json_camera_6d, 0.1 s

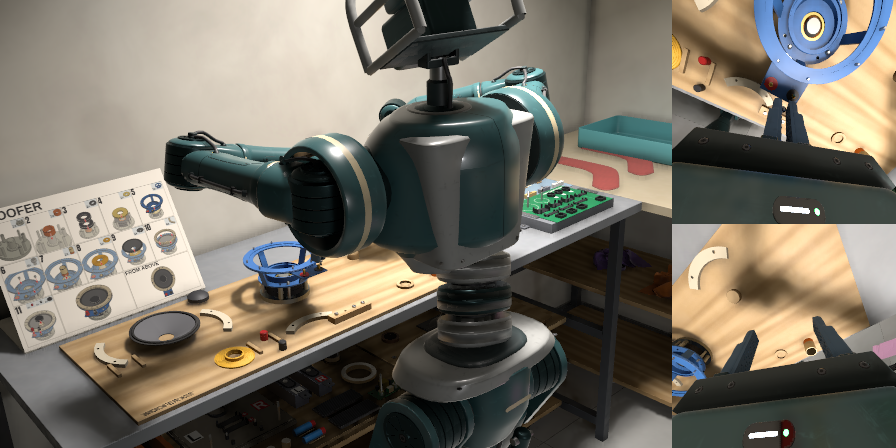R 146 -57 1868, 6 93 36, 96 -16 25, 77. L -36 64 1633, -10 88 46, 57 -33 75, 8. Base. Camera 776, -6 -93 -36
{"right": {"position": [0.146, -0.057, 1.868], "rotation": [-0.289, -0.324, 0.901, 0.955, -0.159, 0.250], "gripper": 0.077}, "left": {"position": [-0.036, 0.064, 1.633], "rotation": [-0.817, -0.338, 0.466, 0.567, -0.334, 0.753], "gripper": 0.008}, "base": [0.000, 0.000, 0.000]}

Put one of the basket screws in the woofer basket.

{"right": {"position": [0.146, -0.057, 1.868], "rotation": [-0.289, -0.324, 0.901, 0.955, -0.159, 0.250], "gripper": 0.077}, "left": {"position": [-0.082, 0.034, 1.661], "rotation": [-0.918, -0.266, 0.293, 0.376, -0.355, 0.856], "gripper": 0.000}, "base": [0.000, 0.000, 0.000]}
